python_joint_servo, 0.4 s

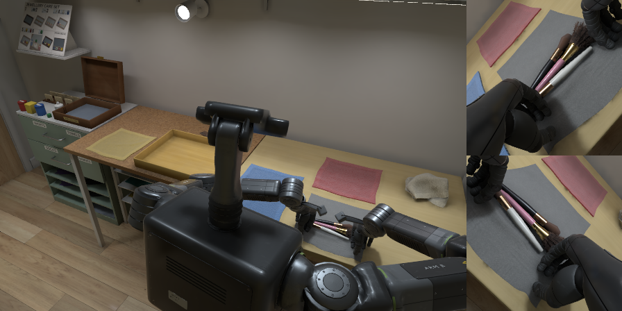R joints 105 54 -117 111 63 -45 51, 496 -209 767, -13 -1 -99, 93 34 -13, 16, tips 15 31 124, 21 62 125, 4 62 125, -13 62 122, -27 65 109. L joints 69 15 -74 101 37 -89 67, 482 -34 767, -14 -1 -99, -97 18 13, 16, tips 15 -31 124, 21 -62 125, 4 -63 125, -12 -63 122, -27 -65 109. Torso joints 198. Base. Camera -337 -272 1602, 71 46 -54, 54 -84 -1
right.servo_j([1.836, 0.944, -2.048, 1.938, 1.099, -0.793, 0.882])
right.gripper.move(0.016)
right.move_thumb(0.015, 0.031, 0.124)
right.move_index(0.021, 0.062, 0.125)
right.move_middle(0.004, 0.062, 0.125)
right.move_ring(-0.013, 0.062, 0.122)
right.move_little(-0.027, 0.065, 0.109)
left.servo_j([1.202, 0.270, -1.285, 1.770, 0.642, -1.551, 1.165])
left.gripper.move(0.016)
left.move_thumb(0.015, -0.031, 0.124)
left.move_index(0.021, -0.062, 0.125)
left.move_middle(0.004, -0.063, 0.125)
left.move_ring(-0.012, -0.063, 0.122)
left.move_little(-0.027, -0.065, 0.109)
torso.move(0.198)
base.move(0.000, 0.000, 0.000)

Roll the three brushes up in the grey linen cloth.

right.servo_j([1.834, 0.951, -2.049, 1.950, 1.089, -0.797, 0.890])
right.move_index(0.022, 0.062, 0.125)
right.move_ring(-0.013, 0.063, 0.121)
right.move_little(-0.028, 0.064, 0.109)
left.servo_j([1.197, 0.274, -1.287, 1.789, 0.637, -1.560, 1.175])
